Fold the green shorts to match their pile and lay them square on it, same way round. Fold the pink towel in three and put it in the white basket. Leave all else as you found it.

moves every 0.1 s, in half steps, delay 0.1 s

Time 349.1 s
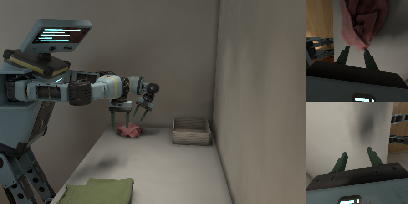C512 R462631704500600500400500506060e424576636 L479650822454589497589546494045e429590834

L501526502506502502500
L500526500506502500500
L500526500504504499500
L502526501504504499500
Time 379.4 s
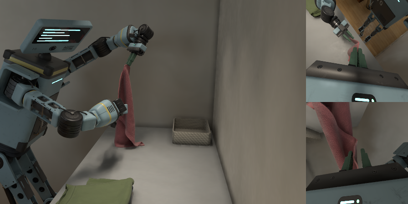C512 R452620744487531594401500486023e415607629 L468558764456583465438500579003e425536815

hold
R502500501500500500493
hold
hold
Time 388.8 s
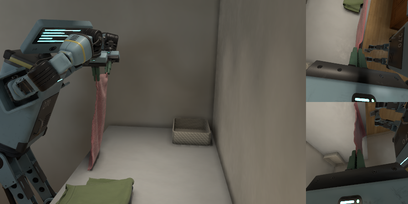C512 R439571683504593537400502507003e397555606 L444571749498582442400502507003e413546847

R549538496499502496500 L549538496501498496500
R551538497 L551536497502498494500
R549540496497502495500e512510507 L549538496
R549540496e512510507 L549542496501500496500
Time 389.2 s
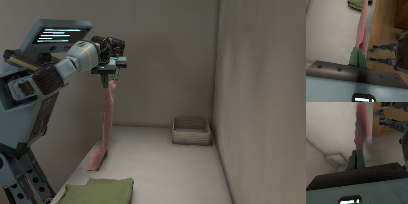C512 R451580682507593536400505507003e400559608 L455580748500582443400505507003e417550844

R549542496499500496500e514516508 L549544496502500494500
R549546496499500496500e516520509 L549546496502498494500
R547544496498502493500e512514507 L549544496502498494500
R546548498 L546550498501500496500
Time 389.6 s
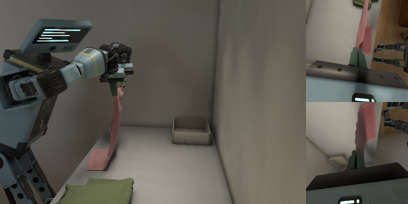C512 R460588681509593536401507507003e403562610 L465588747503583444401508507003e421554841

R546546498499500496500 L546546498499500496500
R547548496499500496500 L546548498502498494500
R547546496498500493500 L547546496502498494500
R544546497 L545544495502500494500
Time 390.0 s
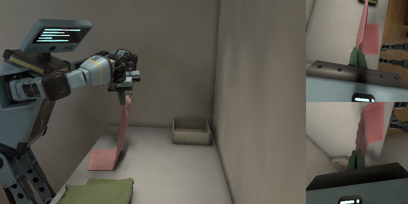C512 R470599681512593534401510507003e407567612 L474599747505583445401511507003e425559838

R544546497499502496500 L544544497501500496500
R544544497499502496500 L544544497501500496500
R543542495497502495500 L544542497500498494500e513518483
R542540497498500493500 L542540497500498494500e513516481
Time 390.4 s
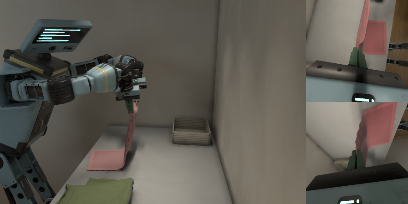C512 R479609680515593533401513507003e411571616 L484608746507583445401513507003e429564833

R542540499498500493500e514510516 L540540498502498494500e514516479
R540538498 L540540496502500494500
R540538496500502494500 L540538496502500494500
R540542496498502493500 L540540498502500494500
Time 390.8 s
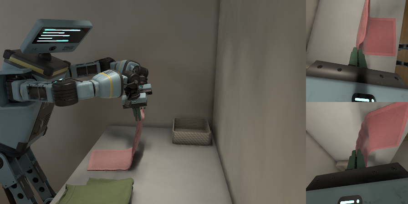C512 R488617679518593532402517507003e414574619 L493617745511583446402517507003e432569828

R540538496498500493500 L540536498502498494500
R538536498497500495500 L540536498502498494500
R538536498497500495500 L538538498502500494500
R538538498499500496500 L538536496500500494500
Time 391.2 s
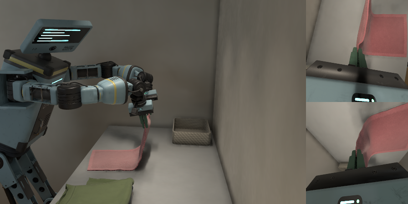C512 R496625679522593530402520507003e418578624 L501625745514584447402520507003e435574822

R536536497500502494500 L538536498500498494500
R532534498498502493500 L534532497502498494500
R521520497 L519520497
L506506500
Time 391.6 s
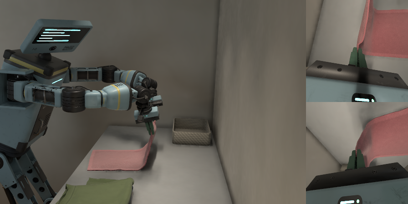C512 R503633678525592529403524507003e420582629 L508633744517583447403524507003e436578817

L501500502501500498500
L499500502
hold
hold
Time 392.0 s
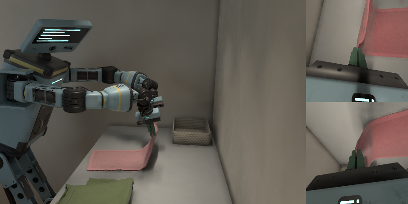C512 R504633678525592529403524507003e420582629 L508633744517583448403524507003e436578817

R500500500
hold
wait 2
R510520501500496500500 L498518499500496500500
R518540503500492500500 L496536499499494502500
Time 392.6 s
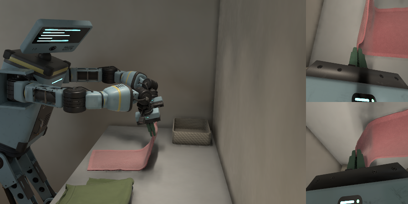C512 R505636678524592529403524505003e421582630 L508635744518584448403524505003e436579817

R519550505499492502500e515518531 L494546500501492502500
R516542502499492502500 L492540500501492502500
R510538501499492502500 L485536500502492501500
R504536501499492502500 L483534502499490502500
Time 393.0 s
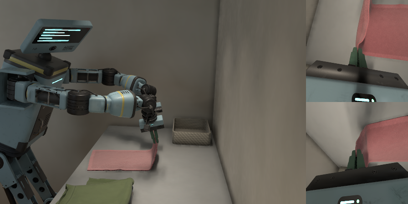C512 R508644678521593531402522500003e424587636 L506643744519584450403522501003e436582818

R502530501500492500500 L483528502499490502500
R500526500500492500500 L483526502501492502500
R496522499501494498500 L480520499502496499500e497490512
R488518499501498496500 L475516500502498494500
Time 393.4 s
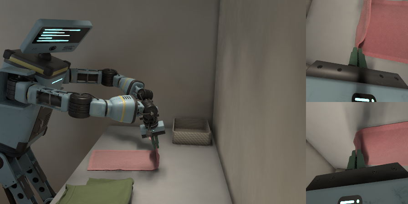C512 R508650679519593532403522495003e424590638 L502649744521585451402522496003e435582821

R478512498500500494500 L471512500502498492500
R468510497500500492500 L465512499502498494500
R461510498500500492500 L462510496502500494500
R457512497502500492500e470498449 L461512498502500494500
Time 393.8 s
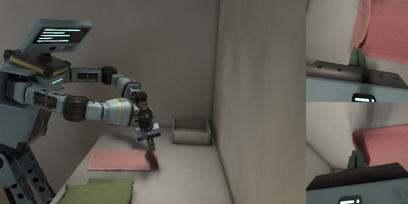C512 R501653678524592532404527495003e419591628 L495651744526584452404527495002e434579825

R457512497502498494500 L461512498502500492500
R459514497500498494500 L463514500500500492500
R461516500500500492500 L463518498500500492500
R463518498500500492500 L463520498502498492500
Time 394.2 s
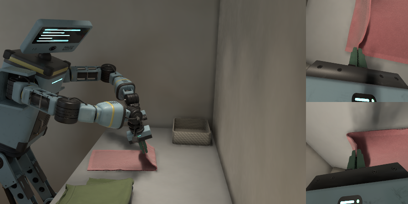C512 R492656678529590532405532495003e413592619 L487654744530583453405532495002e432577829

R466518497502500492500 L463520498502498492500
R466520497502500492500 L463522498502500492500
R464522496501500490500 L463524498500500492500
R464524496501500490500 L463526498501500490500
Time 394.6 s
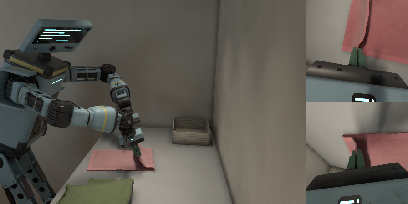C512 R485660677534588533408538495003e407593613 L479659743535581454407538495002e431579831

R463526498500500492500 L463528498501500490500
R465526499500500492500 L463528498502500492500e493532511
R466526497500500492500 L464528496502500492500e494534509
R464528496500500492500 L464530496501500490500e492540508
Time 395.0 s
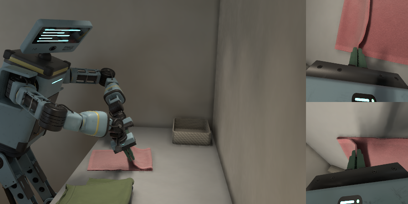C512 R477665677540586533410544496003e401596608 L471665743541579455410543496002e430586834

R462530496501500490500 L461534498501500490500e487546509
R465528499501500490500 L463530498502500492500
R478518498 L477520500501500496500
hold
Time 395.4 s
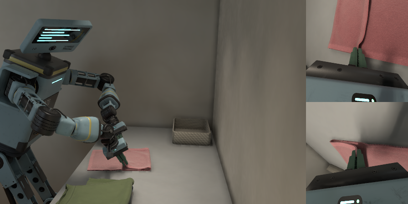C512 R470671676545583533413549496003e396599605 L464671742545577455413548496002e428594835

hold
hold
hold
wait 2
R498500499500500500510 L499500498500500500510
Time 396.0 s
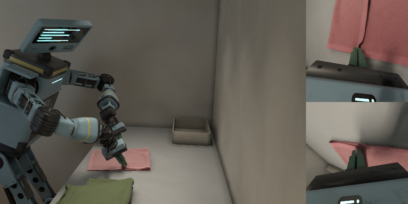C512 R470671676544583533413548496005e396599605 L464671742545577455412548496002e427594835

R496500501499500502513 L497498497500500500513
R494498500 L492498498499500502500
R492496500499500502508 L492498500499500502508
R490496497499500502500 L490496499499500502500
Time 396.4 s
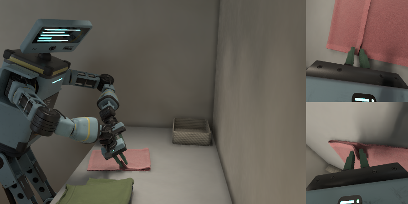C512 R469670676543584533412547496024e395599604 L463670742544578455412547496023e427594835

R488496499499500502508 L488494499499500502508
R487494501499498502500 L487494501
R485492500501500504500 L487492503501500504500
R484486498500502508500 L485486502504500509500
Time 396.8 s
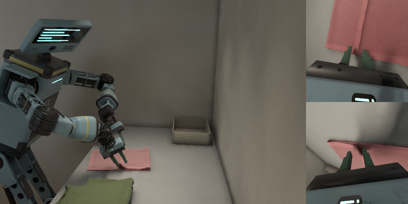C512 R466669676542585533411545495032e394598603 L460669742542579455411546496031e427593836

R482478497499502512504 L483478502505500514504
R480468499498502516500 L479470503504500516500
R477462500498504516500e505470495 L476462504506500516500e507450498
R473462501498504516500 L472462505506500516500e507450498
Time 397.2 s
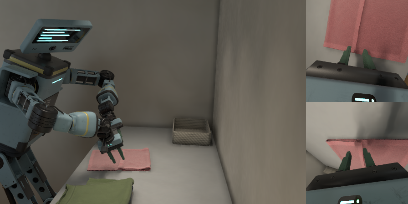C512 R462663676534589531407536497036e394593602 L456663743534584458407536497035e429585836

R469466500498504516503 L469466506506502516504
R466474503498504514500 L467474508507502514500
R461478508497504512500 L466478510506502510500
R455484513497502512500 L460484512506502510500
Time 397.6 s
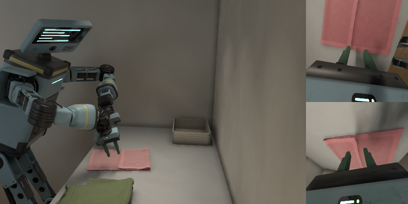C512 R454657677525592529404527499039e394590601 L449656744525589461404527500039e429578836

R449484519497502510503 L457484515508502510500
R441486526499504510500 L454484517508502510500e495476509
R436486530499504510500 L450486518506502510503e494478509
R430488537497504510500 L445490520508502510500
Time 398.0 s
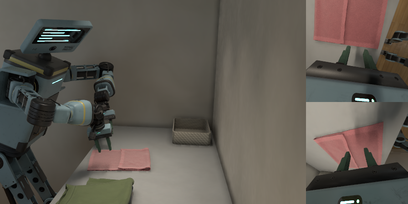C512 R442653682519594527402519502042e393589601 L439653748518592465402520502042e427574838

R425488542497502510500 L442490524508502510500
R419492547497502512500e521500514 L439492527505502512500
R414494549497504512503e528502520 L437492527505502512500
R409496552497504512500e534510528 L434494530508502510500
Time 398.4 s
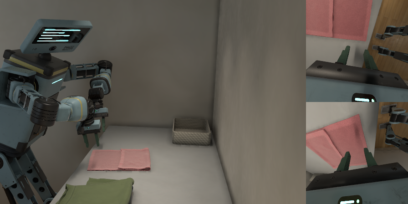C512 R425651691513596525401512504043e398589604 L426651753510595469401512504042e425572842

R410500550499504510500e537516533 L435498528508502510503
R444500532500502506500 L458500518
R480500511
L500498500
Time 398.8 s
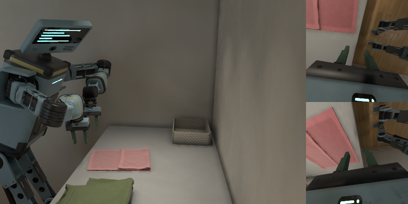C512 R412651698509597524400507505045e403591608 L417651757506596472400507506045e423572844

hold
hold
hold
hold
hold
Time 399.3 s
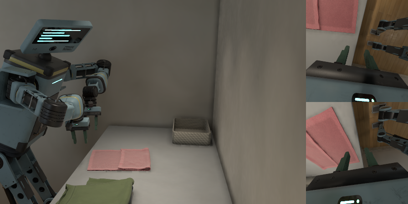C512 R413651698508597524400507505045e403591608 L417651757505596472400507506045e423572844

R502502501
hold
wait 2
B501498501
B504493504
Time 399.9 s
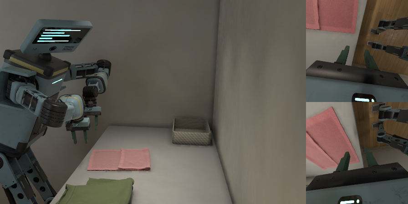C512 R413651698508597524400507505045e403591608 L417651757506596472400507505045e423572844

B508486508
B512479513
B515473516
B518469518
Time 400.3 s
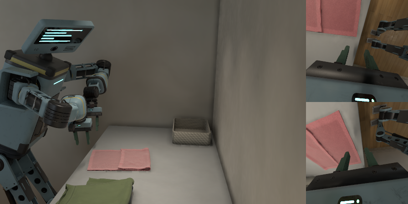C512 R418651693507597524400507502045e412591602 L420651751506596472400507502045e424572839

B519467519
B519467519
B517470518
B515474516
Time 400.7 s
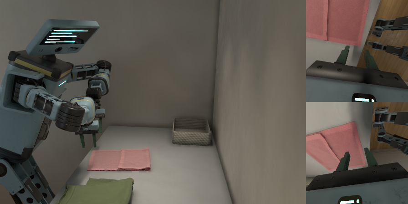C512 R428651682506597525400507496045e426591592 L427651741508596473400507497045e425572829

B512480512
B508486508
hold
L498500501
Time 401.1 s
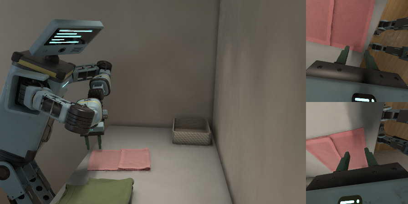C512 R433651678505597525400507493045e433591588 L430651737508596473400507494045e426572824

hold
hold
hold
hold
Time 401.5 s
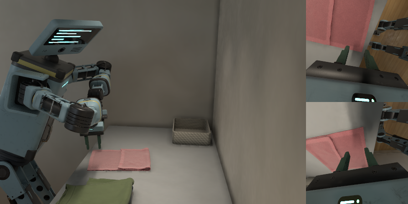C512 R432651679505597525400507494045e433591588 L429651737509596473400507494045e426572825

hold
hold
R496512499 L496512499
R494526498 L492526498
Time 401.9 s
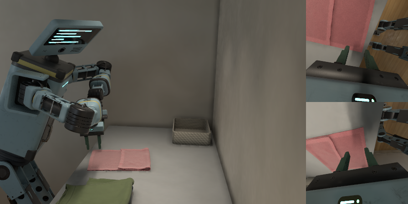C512 R432652678505597525400507494045e433592588 L429651737509596473400507494045e426573824

R492532500499500502500 L492532498499500502500
R492530500 L492530498
R492530500 L490532497
R492528500 L491532495
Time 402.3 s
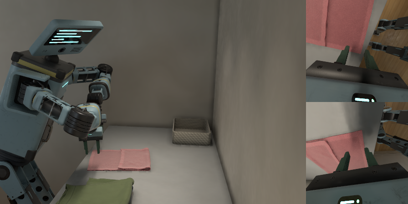C512 R430659678505597525400506493045e432596588 L427658736508596473400506494045e427578823

R492530500 L493530496
R492530498499502502500 L492530498499500502500e506516491
R492530498 L492530498e506516491
R494526500 L492528498
